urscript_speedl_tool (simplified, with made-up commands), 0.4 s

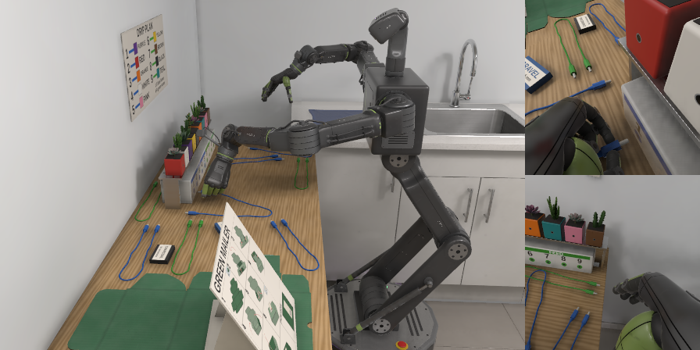R 58 565 2011, -14 91 -40, -95 0 32, 96, tips 15 -12 123, 21 106 124, 4 106 125, -13 107 122, -28 104 102. L -201 749 1499, -39 89 23, 12 -20 97, 2, tips 17 -35 106, 18 -58 108, 6 -45 63, -10 -43 56, -22 -42 51. Base. Camera 764, 0 41 91, 100 1 0

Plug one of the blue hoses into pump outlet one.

right: speedl(in_tool([0.000, 0.000, 0.000, 0.00, 0.00, 0.00]), a=5)
right: rq_move(0)
right: set_thumb([0.000, 0.000, 0.000])
right: set_index([0.000, 0.000, 0.000])
right: set_middle([0.000, 0.000, 0.000])
right: set_ring([0.000, 0.000, 0.000])
right: set_little([0.000, 0.000, 0.000])
left: speedl(in_tool([0.031, 0.001, 0.010, 0.03, 0.00, -0.06]), a=5)
left: rq_move(255)
left: set_thumb([0.000, 0.000, 0.000])
left: set_index([0.000, 0.000, 0.000])
left: set_middle([0.000, 0.000, 0.000])
left: set_ring([0.000, 0.000, 0.000])
left: set_little([0.000, 0.000, 0.000])
set_base([0.000, 0.000, 0.000])
